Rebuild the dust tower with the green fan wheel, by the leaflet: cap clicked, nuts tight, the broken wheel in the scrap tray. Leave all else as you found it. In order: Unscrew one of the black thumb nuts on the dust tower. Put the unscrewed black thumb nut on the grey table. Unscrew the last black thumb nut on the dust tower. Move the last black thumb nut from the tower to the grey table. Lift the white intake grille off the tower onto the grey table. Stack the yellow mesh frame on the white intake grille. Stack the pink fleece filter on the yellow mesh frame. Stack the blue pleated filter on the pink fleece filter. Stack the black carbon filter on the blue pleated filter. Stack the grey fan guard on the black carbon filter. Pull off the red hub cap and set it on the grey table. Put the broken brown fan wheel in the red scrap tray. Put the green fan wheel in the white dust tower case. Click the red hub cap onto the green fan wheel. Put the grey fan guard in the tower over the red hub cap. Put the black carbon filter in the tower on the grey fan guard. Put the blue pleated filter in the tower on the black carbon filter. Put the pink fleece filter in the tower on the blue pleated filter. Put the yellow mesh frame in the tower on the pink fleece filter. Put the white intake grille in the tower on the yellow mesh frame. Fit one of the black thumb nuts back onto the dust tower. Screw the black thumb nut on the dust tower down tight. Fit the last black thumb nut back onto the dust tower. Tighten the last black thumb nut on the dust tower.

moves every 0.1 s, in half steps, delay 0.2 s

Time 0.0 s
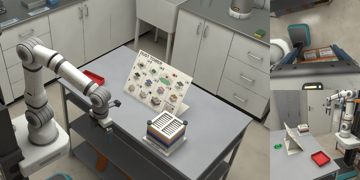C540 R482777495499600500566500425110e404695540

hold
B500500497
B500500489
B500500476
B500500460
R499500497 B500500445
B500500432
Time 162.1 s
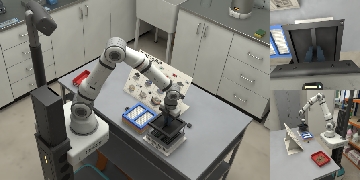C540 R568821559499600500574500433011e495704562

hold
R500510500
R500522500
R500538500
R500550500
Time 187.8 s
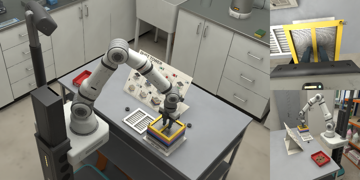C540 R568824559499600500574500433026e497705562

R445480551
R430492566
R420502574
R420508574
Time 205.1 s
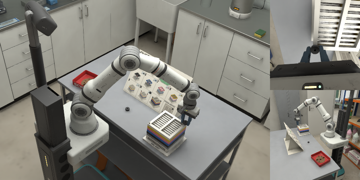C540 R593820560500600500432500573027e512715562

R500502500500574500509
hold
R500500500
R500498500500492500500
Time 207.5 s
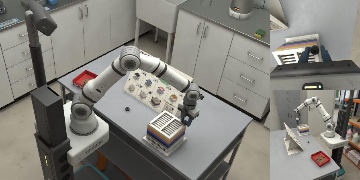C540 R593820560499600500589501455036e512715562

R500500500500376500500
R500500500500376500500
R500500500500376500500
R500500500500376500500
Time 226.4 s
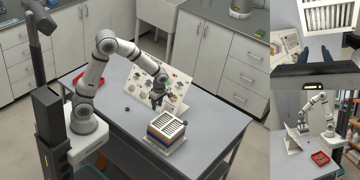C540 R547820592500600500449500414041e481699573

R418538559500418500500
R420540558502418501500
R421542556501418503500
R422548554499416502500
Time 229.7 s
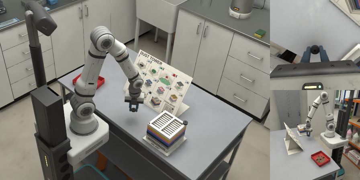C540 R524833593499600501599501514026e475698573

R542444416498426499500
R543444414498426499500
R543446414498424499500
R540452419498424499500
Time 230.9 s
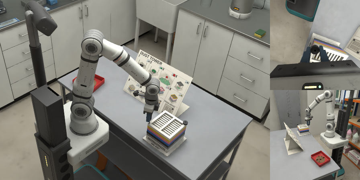C540 R541812558499600499529501596026e469696563

hold
hold
R500502500
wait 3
R502500501
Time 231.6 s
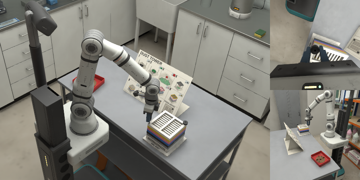C540 R541813558499600499529501596026e469696563

R503504499
R504508500
R505510499
R505508499
R504508498
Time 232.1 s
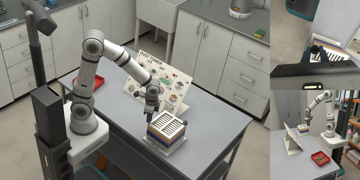C540 R542814558499600500529501596026e471696563

R503508499
R500508500
R500508500
R500508500
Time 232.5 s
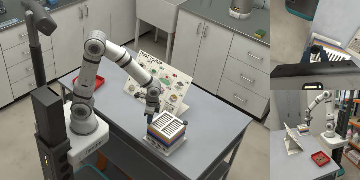C540 R543816558499600500529501596026e472697563

R500508500
R500508500
R500510500
R500510500
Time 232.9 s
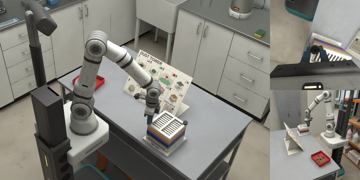C540 R543818558499600499529501596026e474697563

R500506500
hold
hold
R502500501500550500500
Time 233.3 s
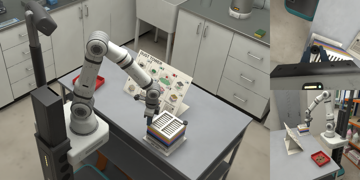C540 R543819558499600500529501596026e475697563

R502500501501598498500
R502500501500620500500
R502500501500624500500
R502500501500624500500
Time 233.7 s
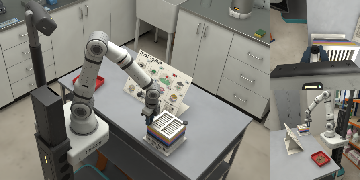C540 R543819558499600500575501566026e475697562

R502500501500624500500
R502500501500624500500
R502500501500624500500
R502500501500622500500
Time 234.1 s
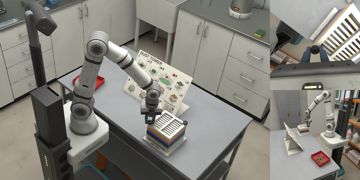C540 R543819558499600500598501482026e475697562

R502502501500622500500
R502502501500624500500
R502502501500624500500
R502502501500624500500
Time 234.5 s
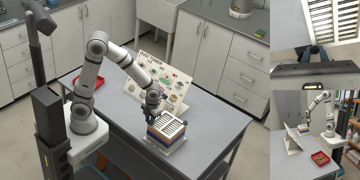C540 R543819558499600500547500412026e475697562

R502502501500624500500
R502502501500624500500
R502502501500622500500
R502502501500622500500
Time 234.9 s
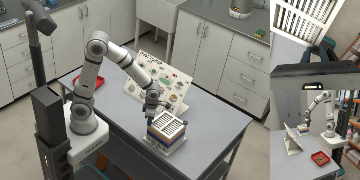C540 R543819558499600500460500408026e475697562

R502502501500624500500
R502502501500624500500
R502502501500624500500
R502502501500624500500
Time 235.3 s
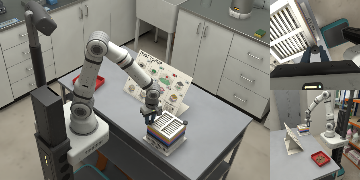C540 R543819558499600500401499484026e475697562

R502502501500624500500
R502502501500624500500
R502502501500624500500
R502502501500622500500
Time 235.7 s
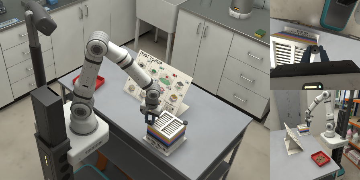C540 R543819558499600500419500559026e475697562

R502502501500614500510
R502502501500574500509
R502502501500530500500
hold
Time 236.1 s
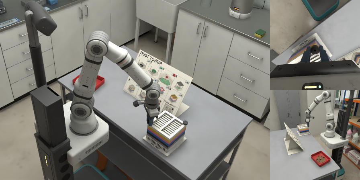C540 R543819558499600500481500598032e475697562

R498498499500492500500
R498498499500448500500
R500500500500404500500
R500500500500382500500
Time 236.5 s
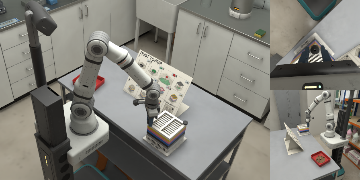C540 R543819558499600500470500595035e475697562

R500500500500378500500
R500500500500376500500
R500500500500376500500
R500500500500376500500
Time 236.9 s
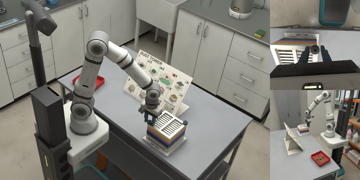C540 R543819558500600500407500538035e475697562

R500500500500376500500
R500500500500376500500
R500500500500376500500
R500500500500376500500
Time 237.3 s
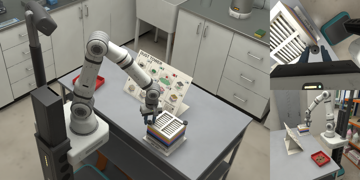C540 R543820558500600500413500451035e475697562

R500500500500378500500
R500500500499378502500
R500500500499376502500
R500500500500376500500
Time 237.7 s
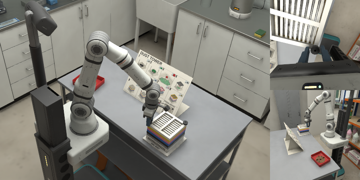C540 R543820558499600500484500401035e475697562

R500498500500376500500
R500498500500376500500
R500500500500376500500
R500500500500378500500
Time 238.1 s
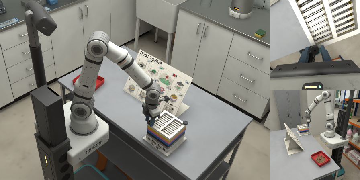C540 R543819558499600500575500434035e475697562

R500500500500378500500
R500500500500376500500
R500500500500376500500
R500500500500376500500
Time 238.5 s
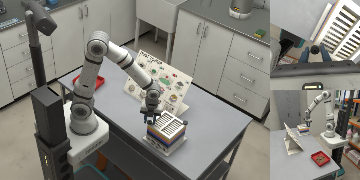C540 R543820558499600500600501507035e475697562

R500500500500376500500
R500500500500376500500
R500500500500386500484
R500500500500426500500
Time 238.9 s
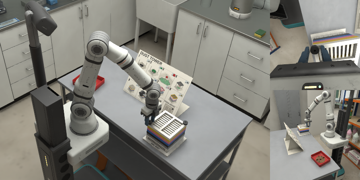C540 R543820558499600500557501582035e475697562

hold
hold
hold
hold
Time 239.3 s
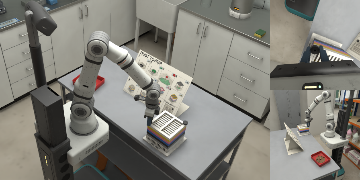C540 R543820558499600499527501596027e475697562

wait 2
R500500500500550500500
R500500500501600498500
R500500500501622498500
R500500500500622500500
R500500500500622500500
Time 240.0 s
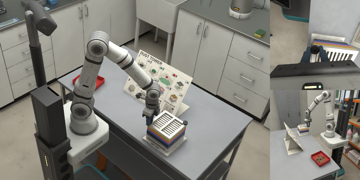C540 R543820558499600499575501566027e475697562

R499500502500624500500
R500500500500624500500
R500500500500624500500
R502500501500624500500
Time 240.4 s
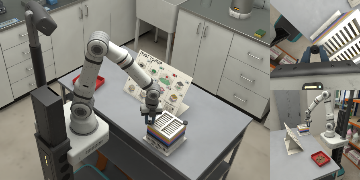C540 R543820558499600500599501483027e475697562

R502500501500624500500
R502500501500624500500
R502500501500624500500
R502500501500624500500
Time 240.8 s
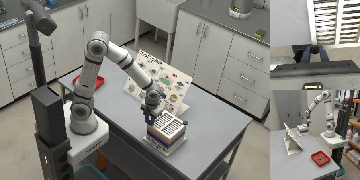C540 R543820558499600500548500412027e475697562

R502500501500622500500
R502500501500622500500
R502500501500624500500
R502500501500624500500
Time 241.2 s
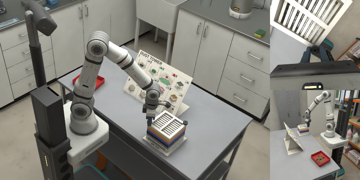C540 R543820558499600500472500404026e475697562

R502500501500624500500
R500500500500624500500
R500500500500624500500
R500500500500624500500
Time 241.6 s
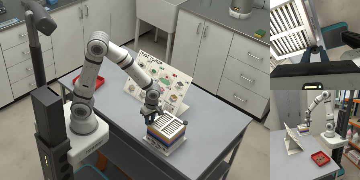C540 R543820558499600500407499462026e475697562

R500500500500624500500
R500500500500624500500
R500500500500624500500
R500500500500624500500
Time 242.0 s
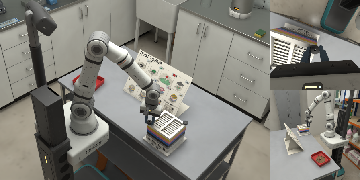C540 R543820558500600500419500559026e475697562

R500500500500614500510
R500500500500574500509
hold
hold
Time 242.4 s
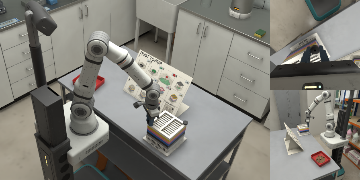C540 R543820558500600500478500598032e475697562

R500500500500492500500
R500500500500450500500
R500500500500404500500
R500500500500382500500
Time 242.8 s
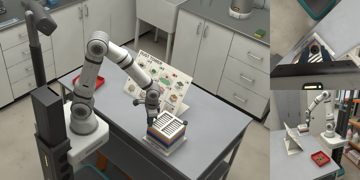C540 R543820558500600500478500598035e475697562

R500500500500378500500
R500500500500376500500
R500498500500376500500
R500498500500376500500
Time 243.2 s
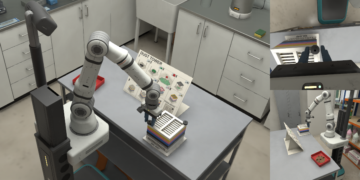C540 R543820558500600500412500548036e475697562

R500500500500376500500
R500500500500376500500
R500500500500376500500
R500500500500376500500
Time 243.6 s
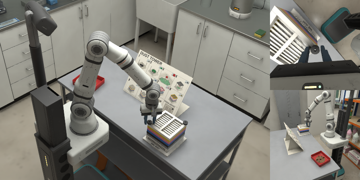C540 R543820558500600500408500461036e475697562

R500500500500378500500
R500500500500378500500
R500500500500376500500
R498500499500376500500
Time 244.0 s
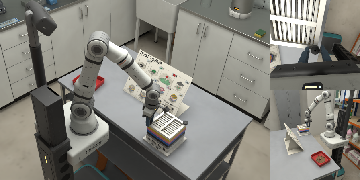C540 R543820558499600500473500404036e475697562

R500500500500376500500
R500500500500376500500
R500500500498376499500
R500500500498378499500
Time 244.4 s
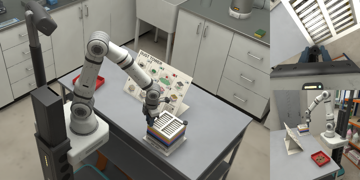C540 R543820558499600500559501419036e475698562

R500498500500378500500
R500498500500376500500
R500500500500376500500
R500500500500376500500
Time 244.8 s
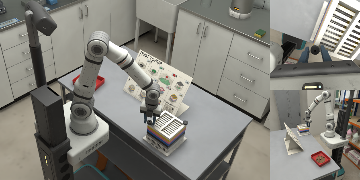C540 R543820558499600500600501507036e475697562

R500500500500376500500
R500500500500376500500
R500500500500386500484
R500500500500426500500
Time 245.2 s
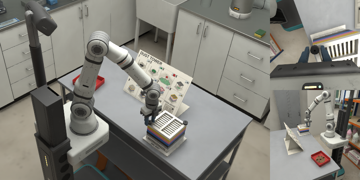C540 R543820558499600500566501575036e475697562

hold
hold
hold
hold
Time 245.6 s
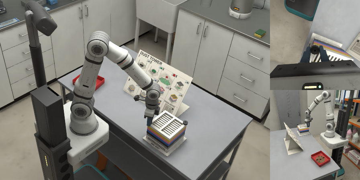C540 R543820558499600500527501596027e475697562

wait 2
R500500500500550500500
R500500500500600500500
R500500500500622500500
R500500500500622500500
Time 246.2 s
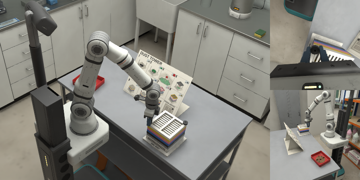C540 R543820558499600500559501581026e475697562

R500500500500622500500
R500500500500624500500
R500500500500624500500
R500500500500624500500
